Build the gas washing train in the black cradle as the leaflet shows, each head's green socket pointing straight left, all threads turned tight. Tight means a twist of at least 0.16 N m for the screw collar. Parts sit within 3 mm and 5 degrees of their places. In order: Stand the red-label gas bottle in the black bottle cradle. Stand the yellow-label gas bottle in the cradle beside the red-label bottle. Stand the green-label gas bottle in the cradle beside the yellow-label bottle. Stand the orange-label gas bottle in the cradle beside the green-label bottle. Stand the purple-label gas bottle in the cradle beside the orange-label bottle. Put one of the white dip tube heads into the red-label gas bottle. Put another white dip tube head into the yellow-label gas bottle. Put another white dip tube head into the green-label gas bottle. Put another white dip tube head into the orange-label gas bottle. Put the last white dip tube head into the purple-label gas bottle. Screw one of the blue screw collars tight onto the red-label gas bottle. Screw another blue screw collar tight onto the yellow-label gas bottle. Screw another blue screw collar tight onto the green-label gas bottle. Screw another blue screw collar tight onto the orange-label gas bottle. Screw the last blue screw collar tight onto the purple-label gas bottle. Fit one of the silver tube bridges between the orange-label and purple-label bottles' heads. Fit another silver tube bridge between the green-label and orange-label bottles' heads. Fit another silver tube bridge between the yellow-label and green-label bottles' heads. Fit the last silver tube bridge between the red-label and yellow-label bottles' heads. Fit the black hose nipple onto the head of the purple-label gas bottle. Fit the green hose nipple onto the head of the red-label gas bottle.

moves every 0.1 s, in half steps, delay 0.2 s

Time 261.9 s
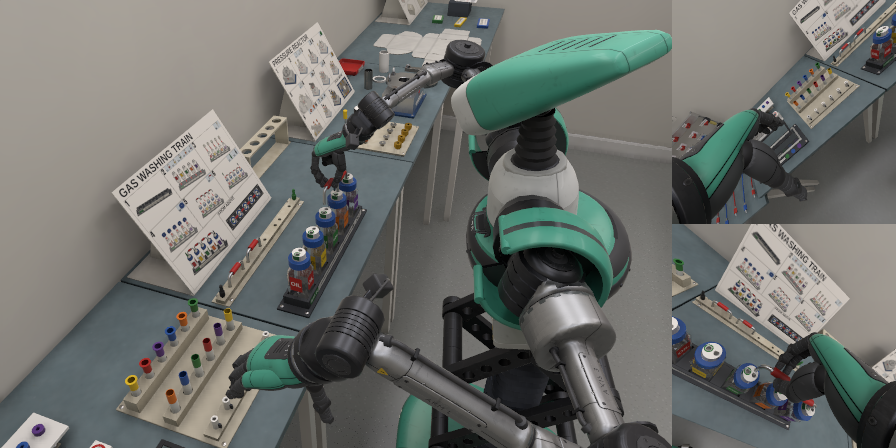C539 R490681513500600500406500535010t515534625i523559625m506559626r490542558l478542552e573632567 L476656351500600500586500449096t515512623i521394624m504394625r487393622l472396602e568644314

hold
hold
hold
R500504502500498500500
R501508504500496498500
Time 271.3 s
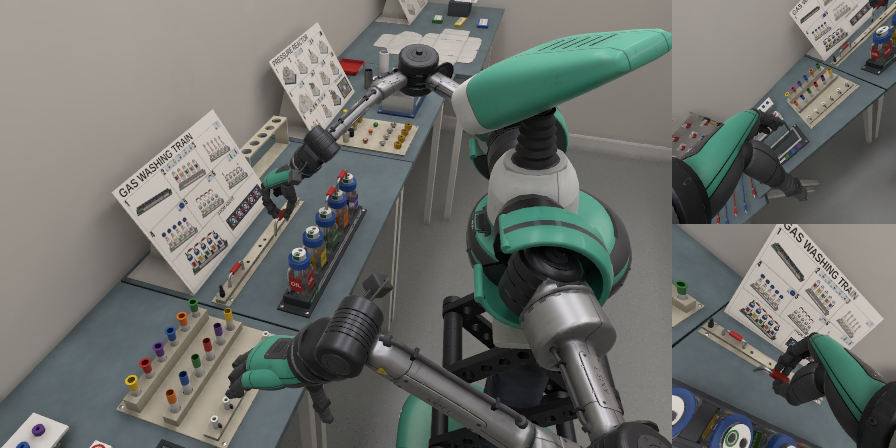C539 R466690498499600500407499536010t515531624i523556625m507556625r490543557l478541552e547627554 L476656351500600500586500449096t515512623i521394624m504394625r487393622l472396602e568644314

R574454482e532480515
R545492489e516490506
R519518495e502502501
R504516499e498504500
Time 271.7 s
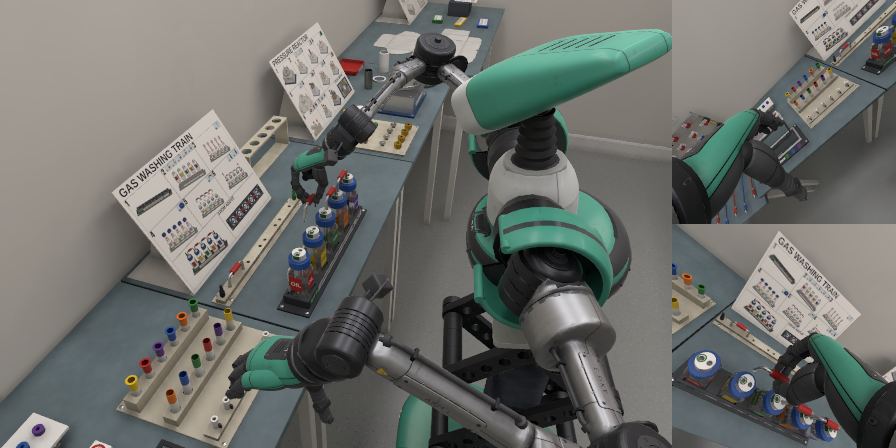C539 R482679495499600500407499536010t515531624i523556625m507556625r490543557l478541552e554624557 L476656351500600500586500449096t515512623i521394624m504394625r487393622l472396602e568644314

hold
R500498500500498500500
hold
hold
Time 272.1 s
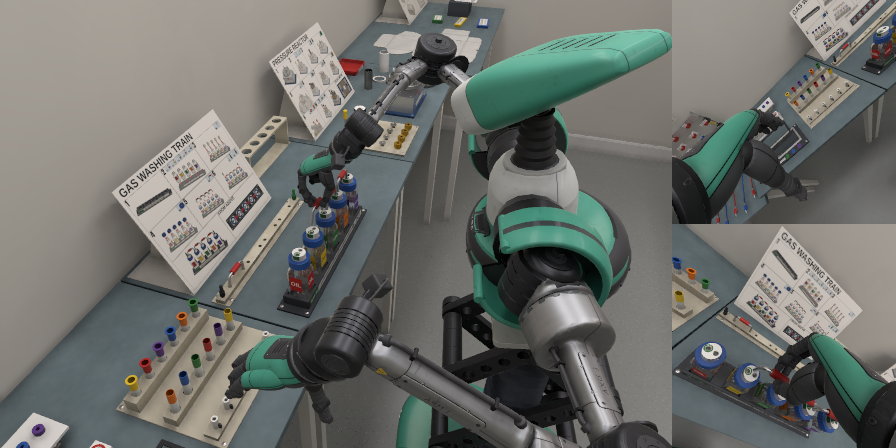C539 R483681494500600500407500536010t515531624i523556625m507556625r490543557l478541552e554624557 L476656351500600500586500449096t515512623i521394624m504394625r487393622l472396602e568644314

hold
hold
R499504502501500496500
R499508506502500491500i500497500m499496498
R499510506501498489500
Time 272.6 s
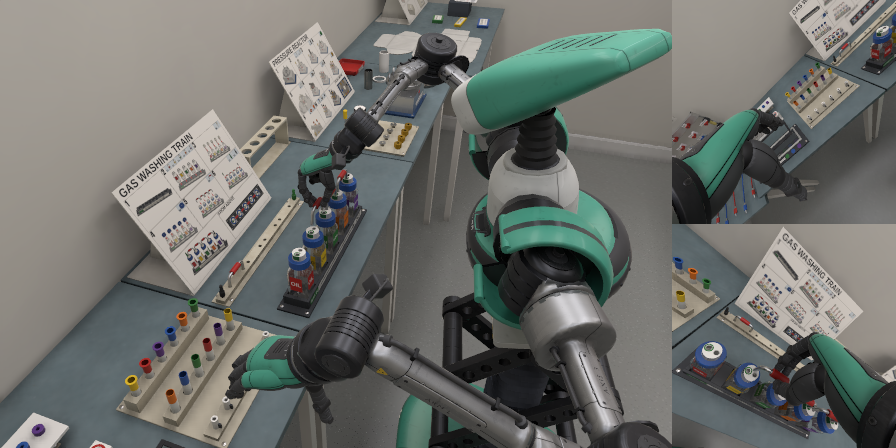C539 R484682494500600500406500535010t515531624i523556625m507556625r490543557l478541552e553624557 L476656351500600500586500449096t515512623i521394624m504394625r487393622l472396602e568644314

R499510506501498489500
R498508507502498491500
R499508504
R500508502
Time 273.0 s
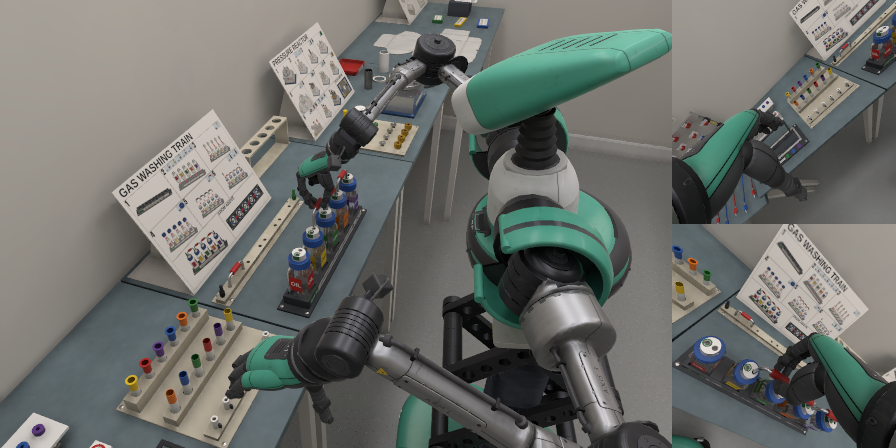C539 R484684496507600501406506534010t515531624i524556626m506556625r490543557l478541552e552625557 L476656351500600500586500449096t515512623i521394624m504394625r487393622l472396602e568644314

hold
R500502500
R500502500
hold
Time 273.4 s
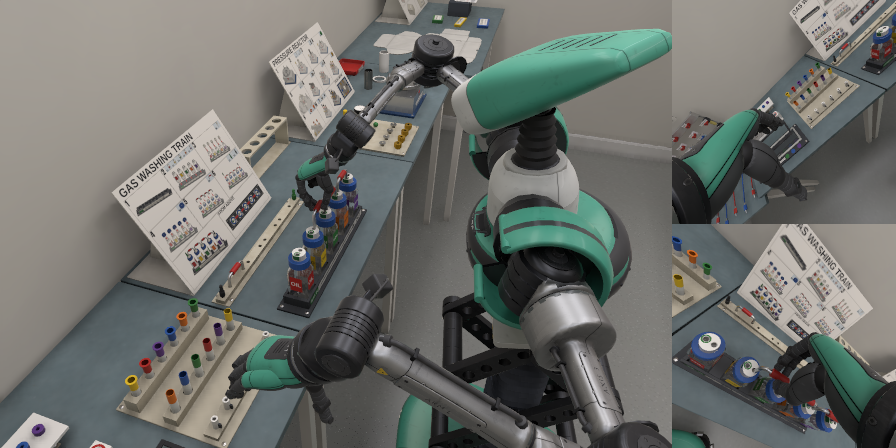C539 R484685496508600502406507534010t515531624i524556626m506556625r490543557l478541552e552625557 L476656351500600500586500449096t515512623i521394624m504394625r487393622l472396602e568644314

R500502500
R500502500
R500504500
hold
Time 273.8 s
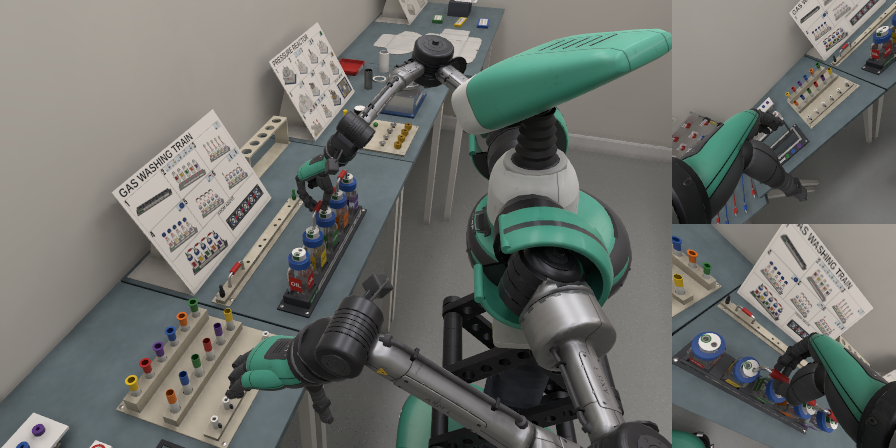C539 R483686496508600501406507534010t515531624i524556626m506556625r490543557l478541552e552625557 L476656351500600500586500449096t515512623i521394624m504394625r487393622l472396602e568644314

R500504500
R500504500
R500506500
R500506500t500507499i499496498
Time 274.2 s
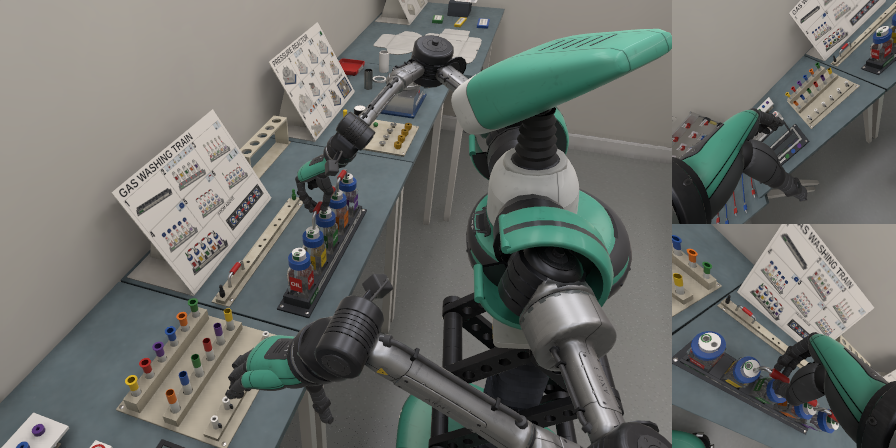C539 R483686496508600501406507534010t515531624i524556626m506556625r490543557l478541552e552626557 L476656351500600500586500449096t515512623i521394624m504394625r487393622l472396602e568644314

R500506500
R502506500t500504499i499498499m500498499
Rt500501499i500500501m500499500
Rt500500499i500501500m500501500
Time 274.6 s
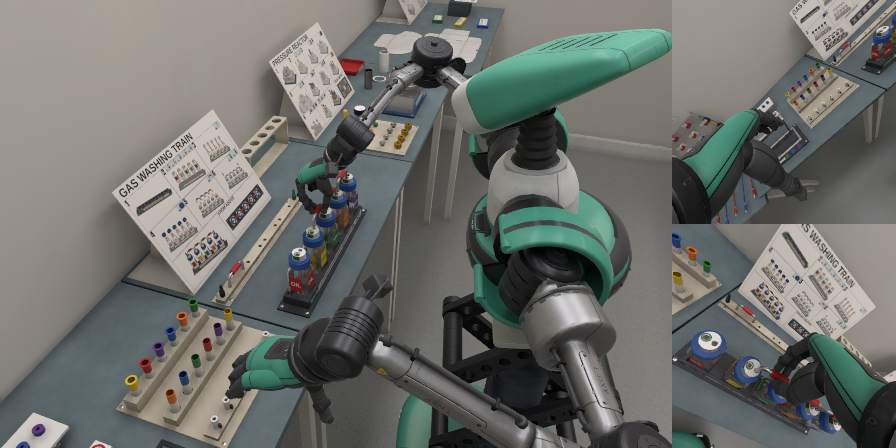C539 R483688496508600501406507534010t515531625i524556625m506556625r490543557l478541552e552626557 L476656351500600500586500449096t515512623i521394624m504394625r487393622l472396602e568644314

Rt500499500i500502500m500502500
Rt500498500i500503500m500503500
Rt500497500i500503500m500503500
Rt500495500i500509500m500508500r500500502l500500502
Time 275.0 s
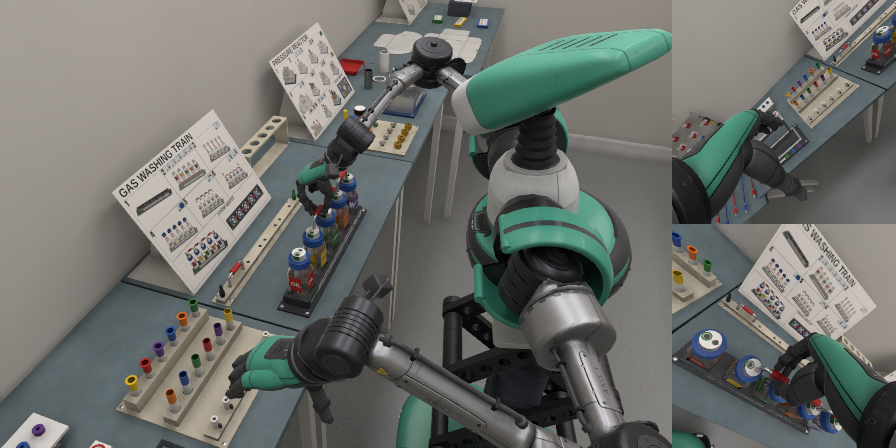C539 R484688496508600501406507534013t515529624i524558626m506558625r490543557l478541552e552626557 L476656351500600500586500449096t515512623i521394624m504394625r487393622l472396602e568644314

Rt500497500r500500504l500500503
Rt500499500m500506500r500500504l500500503
Rt500501500r500498505l501498505
Rl501498503
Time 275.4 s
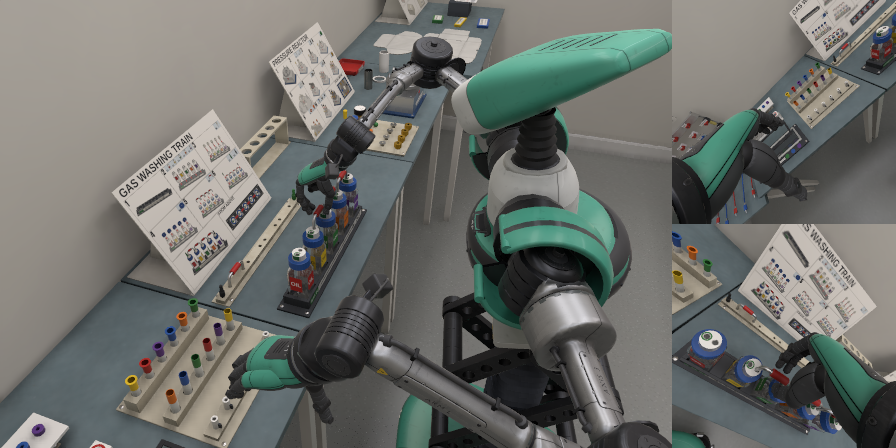C539 R484688496508600501406507534025t515525624i524566626m506565625r490542560l478541554e552626557 L476656351500600500586500449096t515512623i521394624m504394625r487393622l472396602e568644314

Rr500498503l501499503
Rr500500502
Rr500500502l500500502
hold
R500498500t500499500i500501499m500501500
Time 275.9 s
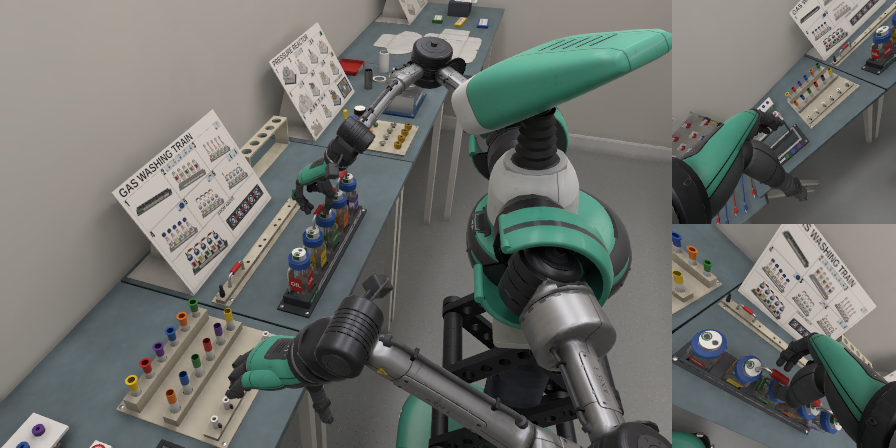C539 R484688496508600501406507534026t515526624i524567626m506567625r490540565l479539559e552626557 L476656351500600500586500449096t515512623i521394624m504394625r487393622l472396602e568644314

R498480500
R491458498i500501500
R467456490500500502500e484478483
R436474481499500504500e461480466
R414504476499502504500
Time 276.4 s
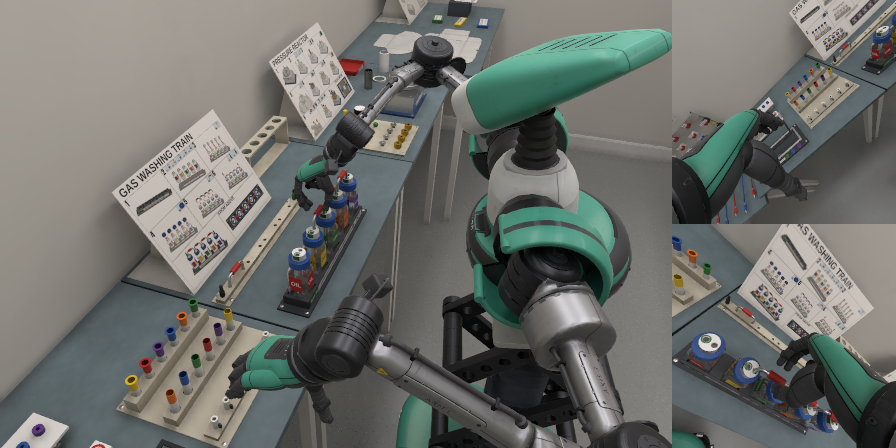C539 R482683496508600501406507534027t515526624i524568625m506568625r490540566l478539560e551624556 L476656351500600500586500449096t515512623i521394624m504394625r487393622l472396602e568644314

R407530475499502504500
R405546476
R405550476499500506500
R407550474e442522442
